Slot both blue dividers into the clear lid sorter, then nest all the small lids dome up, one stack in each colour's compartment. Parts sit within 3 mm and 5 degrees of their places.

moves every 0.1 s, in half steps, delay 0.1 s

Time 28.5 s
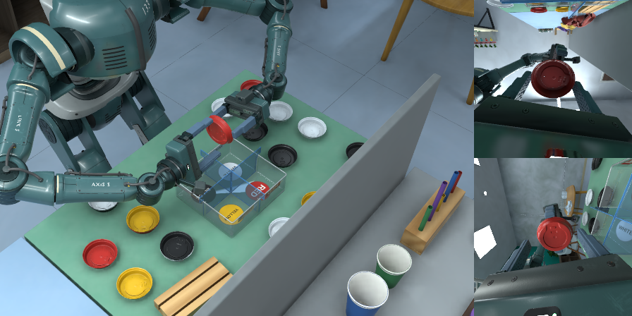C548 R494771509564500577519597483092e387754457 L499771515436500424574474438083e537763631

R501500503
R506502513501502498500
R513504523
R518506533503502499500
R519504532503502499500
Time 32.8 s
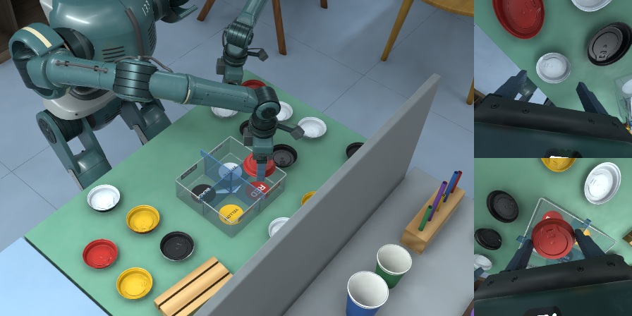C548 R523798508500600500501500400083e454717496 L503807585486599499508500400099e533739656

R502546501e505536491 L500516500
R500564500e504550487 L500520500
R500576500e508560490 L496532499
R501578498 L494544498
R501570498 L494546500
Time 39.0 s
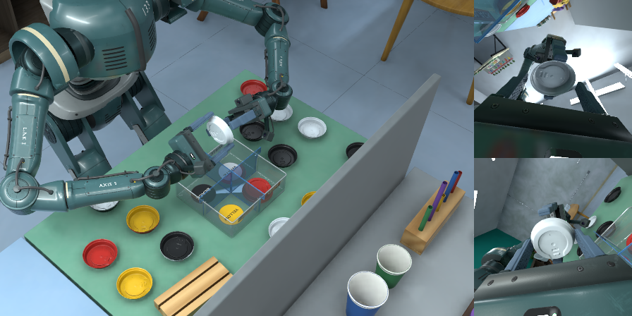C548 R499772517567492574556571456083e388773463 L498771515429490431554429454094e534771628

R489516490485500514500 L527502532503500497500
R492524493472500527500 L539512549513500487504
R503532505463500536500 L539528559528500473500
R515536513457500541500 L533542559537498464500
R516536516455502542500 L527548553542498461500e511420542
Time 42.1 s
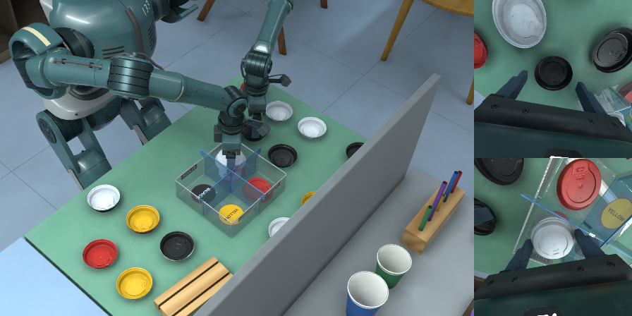C548 R505814524500600500502500400083e452715494 L523815563500600500508500400095e541736632

R500534500e505534491 L500522500
R501518498 L498510499
R500508500
L500500500
hold
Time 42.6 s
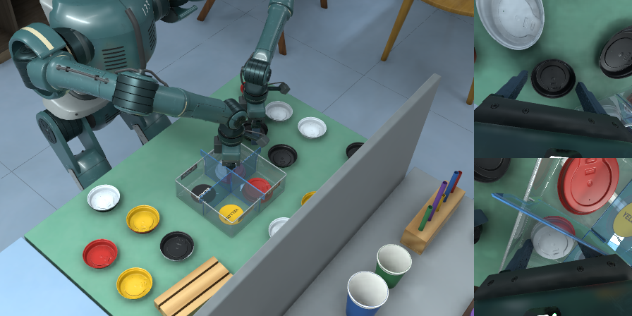C548 R505823524500600500502500400083e454723493 L523820562500600500508500400095e541739630

R500502500500500500503 L500500500500500500486
hold
hold
hold
L500500500500500500497
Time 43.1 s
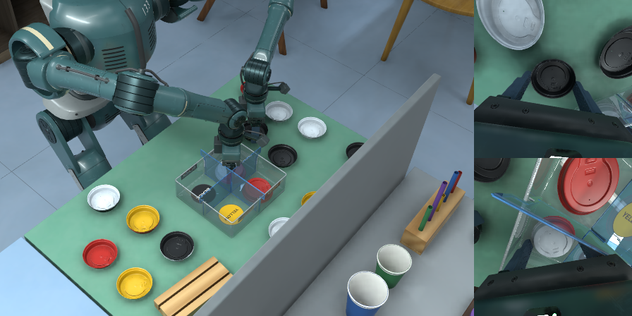C548 R505823524500600500502500400086e454723493 L523820562500600500508500400082e541739630

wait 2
R499472502 L500478500
R499438502 L499454496497500503500
R500408500 L492432480486500510500
R500396500502500501506 L482430467477500520500e494482532
R499390497508500494500 L474438451468500527500e494490532
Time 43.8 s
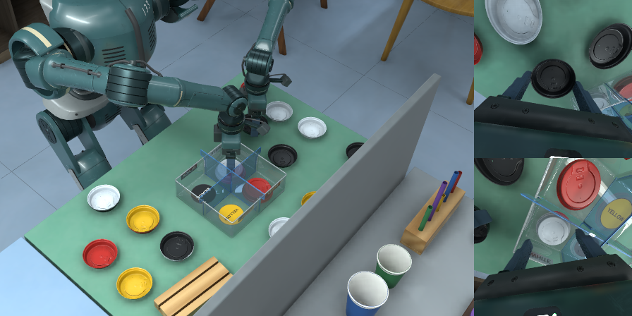C548 R505809525500600500502500400086e451716492 L522810560496600493508494401082e540736633

R496396494517500487500 L469452446464500532500
R492418487528500473500 L470460444463500534500
R489440484539498464500 L470462444462500534500
R487460481545498460500e398524407 L470460444462500534500
R487470481545498460500 L470460444462500534500
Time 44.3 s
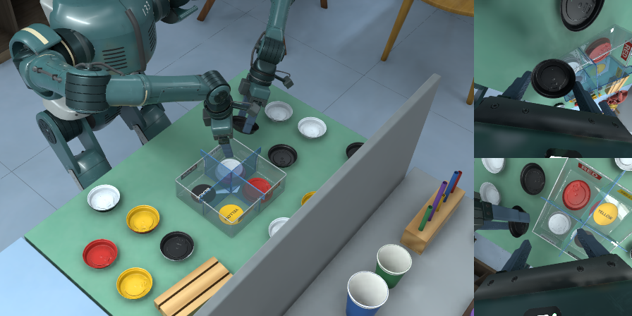C548 R503787522521595523505522403092e433707478 L514798546469587462514465407082e539738640

R487476483543498459500 L472458444462500534500
R485478482545496460500 L471458446462500534500
R485478482545496460500 L473456447462500534500
R484478480545498460500 L473456447462500534500
R484478480545498460500 L473456449462500534500
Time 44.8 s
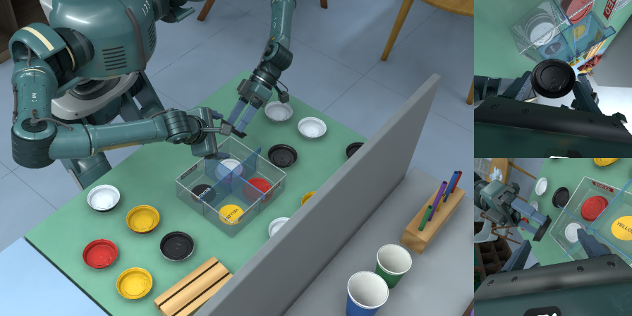C548 R499780518550565557521554419092e407726459 L507787532446556437528442424082e539746641

R482478479545498460500 L473454449462500534500
R482478477545498460500 L475454449462500534500
R480478477543498459500 L478454453462498532500
R480480479540498461500 L478458457465498530500
R483480482537498466500 L483462463470500526500e484560472
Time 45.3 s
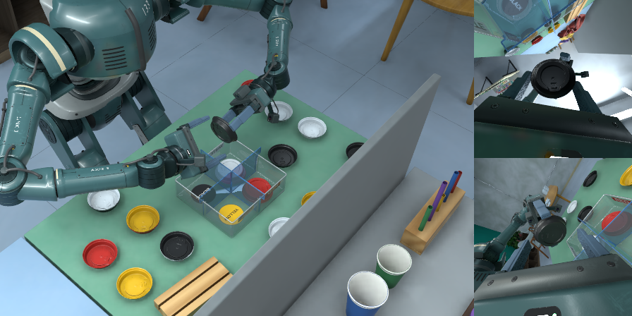C548 R494774512564519574544570444092e387755457 L500775519436515424547430446082e537762636

R491488489524498478500 L490478478482500515500e490534480
L496492492492500506500e496512492
R499498502
hold
R501500503 L500500500
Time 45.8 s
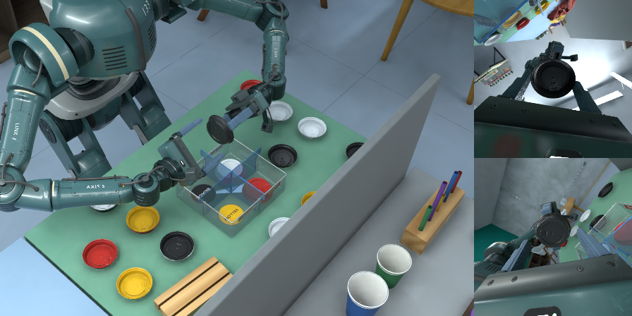C548 R493772510565500576554571454092e383766461 L498771515435500424554429455082e534770632

R513500513
R522500524
R527498532
R527498532500498500500
R518500521
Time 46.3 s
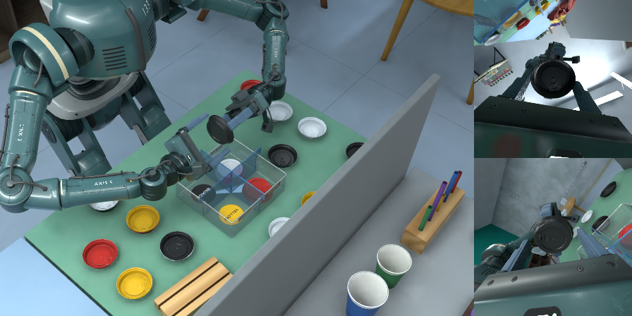C548 R497772515565500576554571454092e387767461 L498771515435500424554429454082e534770632

R508500509
R501500503
hold
hold
R500500500500500500489
hold
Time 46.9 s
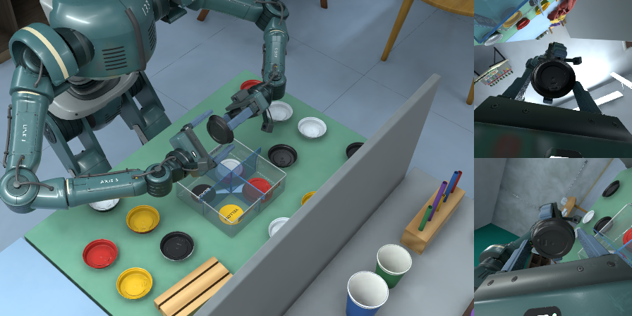C548 R499772517564500577554571455092e390768461 L498771515435500424554429454082e535770632

hold
hold
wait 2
L500500500500500500512
hold
hold
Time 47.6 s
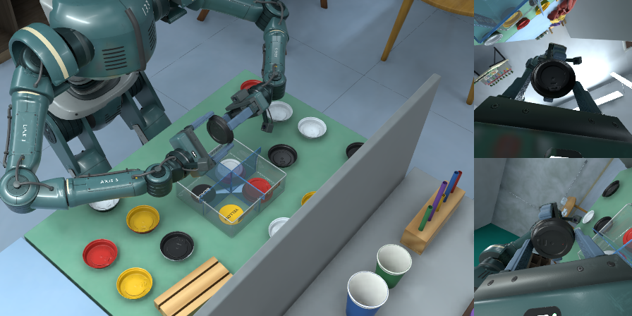C548 R499772517564500577554571455083e390768461 L498771515435500424554429454084e535770632

hold
R494504492494500504500 L509500511
R482512477485500512500 L525502533503500499500
R479522474473502523500 L537512561511500491504
R485532482464502532500e499410477 L539528587523500480500
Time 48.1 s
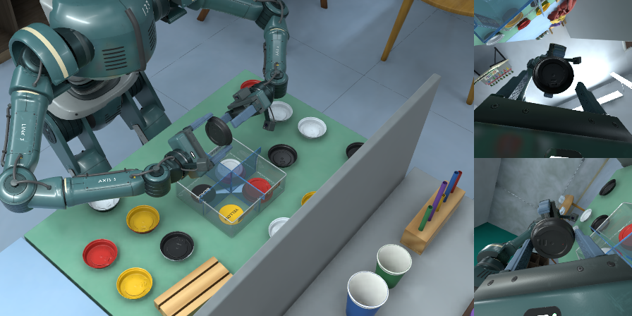C548 R497773515564506577552571451083e388765460 L501771518435500424554429454094e534769635

R490536491458502539500e513402479 L534540602533500471500
R490538491457502541500e528398486 L526546606538502466500
R490538491457502541500 L521550604544502464500
R490536486455504540500 L522552604544500462500
R489534488455504542500 L524550605544500462500
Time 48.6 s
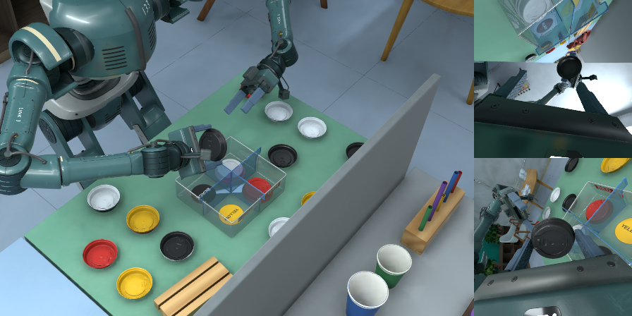C548 R494782512556551565529562427083e392741456 L509781543440538429537435434098e532752655

R488532485455502542500 L524548607544502462500
R489532484455502540500 L526548607544502462500
R489530484455504540500 L525548609544502462500
R487528487455504540500 L525546609546500463500
R485528487457504541500 L527544610546500463500
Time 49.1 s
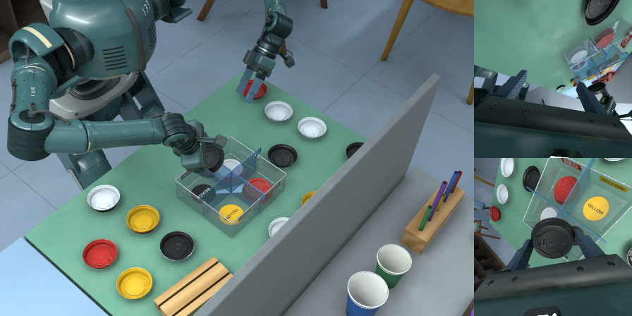C548 R491791508532588535509534407083e408719461 L515794571461579453518456412098e524743670

R485526487460502539500 L527542608544502462500
R487522487463502536500 L527542610544502462500
R490514492470502526500 L525538603541502465500
R495508496485500512500 L522530585535500471500
L515518558523500480500
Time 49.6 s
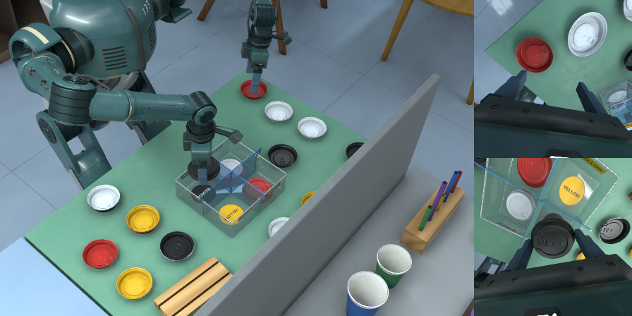C548 R487797504501600502501501400083e427709472 L522805599491599489509490401098e516739679

L506508527512500489500
hold
hold
hold
hold
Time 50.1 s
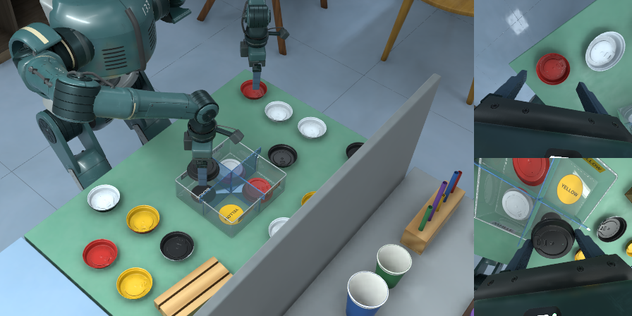C548 R487798504500600500501500400083e428709473 L523807607500600500508500400098e514739680

R498500506 L500504500499500502497
R497502509 L500508500
R499510508 L500510500500500500500
R501522503 L500508500
R500544500 L500510500
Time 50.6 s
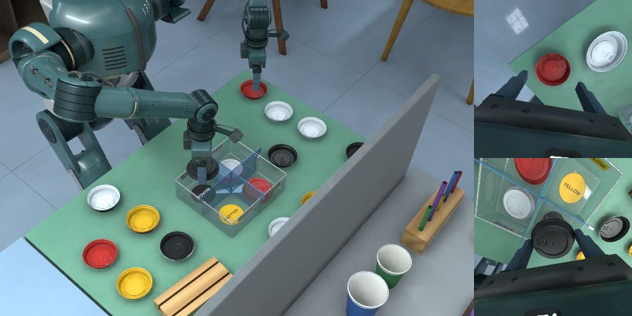C548 R487799505500600500502500400083e428709473 L524809607500600500508500400095e514739680

R500562500 L500514500
R501576498 L502530501
R501578498 L502544501
R498568499 L500546500
R500554500e512544496 L500538500
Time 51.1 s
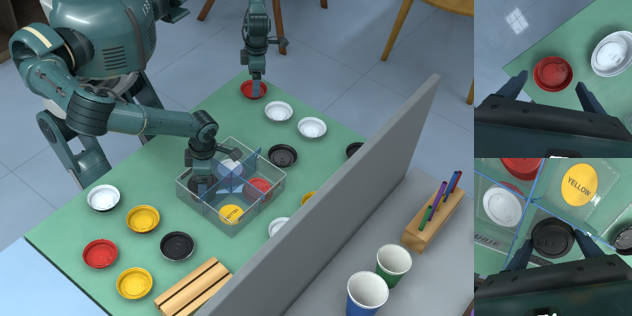C548 R487816505500600500501500400083e433718473 L524816607500600500508500400095e516740679

R500534500e504536493 L500522500
R500520500
L500502500
R500502500
L500500500
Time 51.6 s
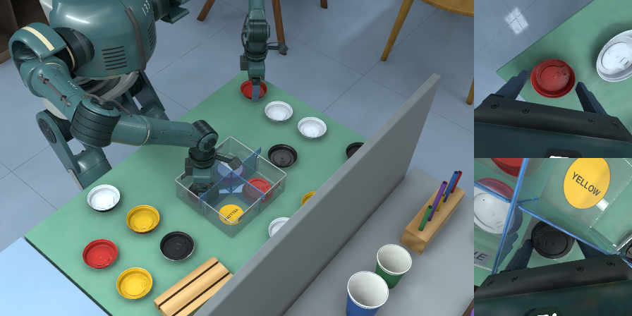C548 R487822505500600500501500400083e435725472 L524820607500600500508500400095e517741677

R500502500500500500503 L500498500500500500486
hold
L500500500
hold
L500500500500500500497
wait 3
R500472500 L501476498
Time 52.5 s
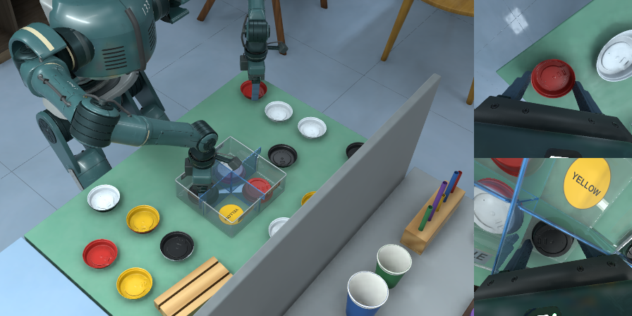C548 R487823505500600501501501400086e435725472 L524820607500600500508500400082e517741678

R500440500 L498452493497500501500
R500408500 L490434467490498511500
R497396501500500500506 L481430437480496523500
R501396503508502494500 L473440409472494533500
R503408503519502487500 L469454397467494537500
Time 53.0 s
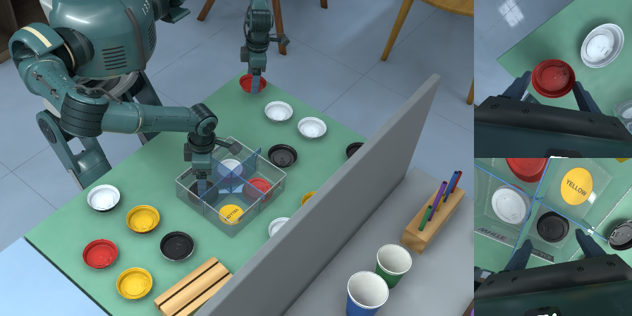C548 R487806505501600500501500400086e430716471 L522808600492599492510493401082e517740678

R506436506535504478500e428500464 L466460392464494539500
R510460509544504470500 L467460390464494539500
R510474509549506468500 L466460392466492539500e535512457
R510476508549506466500 L468458393465492541500e532514454
R510476508549506466500 L470456393464492539500e530516453
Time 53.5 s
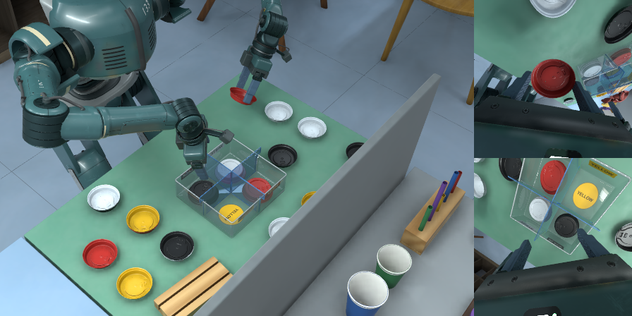C548 R489790507521593530501530405092e411718462 L513797573461584462522469408082e526744667

R510474509549506466500 L470456393464492539500
R508474507549504466500 L470456393464492539500
R509470505549504466500 L471454396464494539500
R507470504549506466500 L471454396464494539500
R507468504549506466500 L473454396466492539500
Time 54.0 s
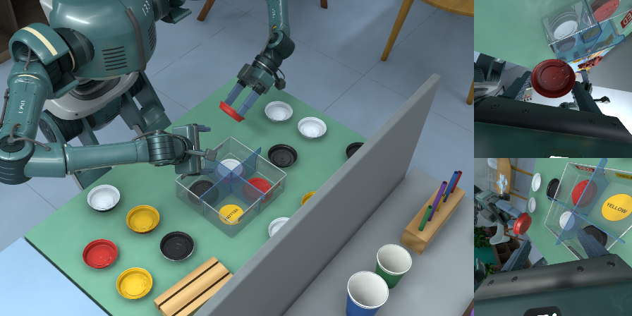C548 R491783509548561563512567426092e394737456 L506785545440550437541453422082e533751654

R505468504550506464500 L473454396465492541500
R506468502550506464500 L476454401466492539500
R504470499545506466500 L481460418470494532500e494562437
R503472499539504473500 L487470439477494524500
R500482500525502483500 L492484468487496513500
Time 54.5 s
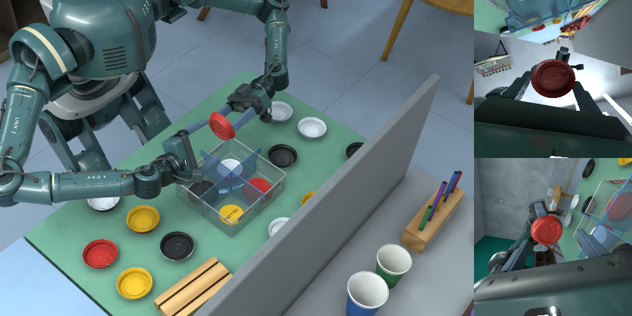C548 R493774510564513576532585459092e384759458 L499773519434508425562450440082e535767635

hold
L501498498
hold
R501500504 L500500500
R510500514
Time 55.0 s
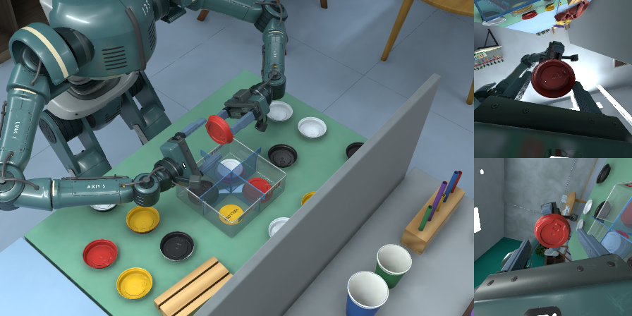C548 R493772510565500576538587468092e383764460 L498771515435500424566450444082e534771632

R519500525
R527500534500498500500
R525498533
R518500521
R508500509
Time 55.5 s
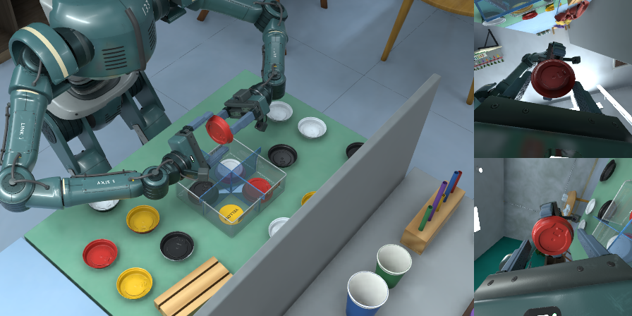C548 R497772516564500577538587468092e389765460 L498771515435500424566450444082e534771632

R502500501500500500500
hold
R500500500500500500490
hold
hold
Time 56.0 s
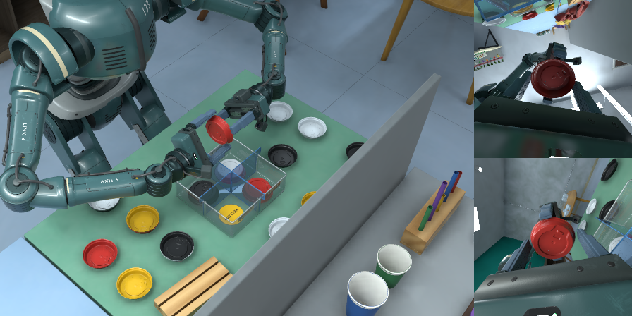C548 R498772517564500577538587468086e390766460 L498771515435500424566450444082e534771632

R500500500500500500497
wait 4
L500500500500500500512
hold
hold
hold
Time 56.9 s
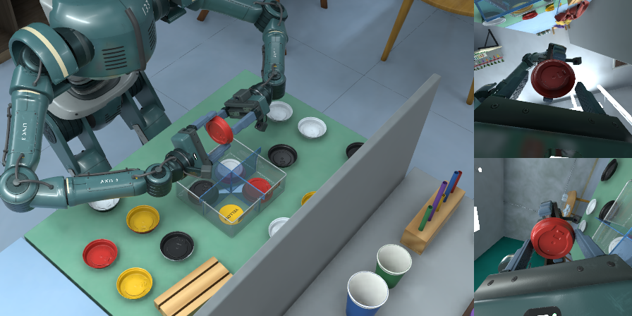C548 R498772517564500577538587468083e390766460 L498771515435500424566450444094e534771632

R498506493494498504500 L512502515501500498500
R497514482484498511500 L531504540503502497500
R507522479470496520500e517432480 L548516564513502487504
R523530489460496527500e542412480 L555536581526506471500
R535534495453494533500e565406488 L555550588537508459500
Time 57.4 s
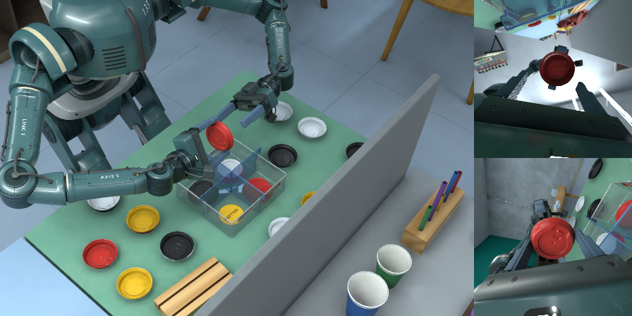C548 R499775514561517577531584456083e391759458 L505773524435509425562449440098e534768639

R539536496451496534500e578402499 L554554585540508454500
R537536495451496534500 L551556582543510453500
R537536495451496534500 L551556582544510451500
R536534493451496534500 L550554584543510453500
R537532491451496534500 L552552585543508453500
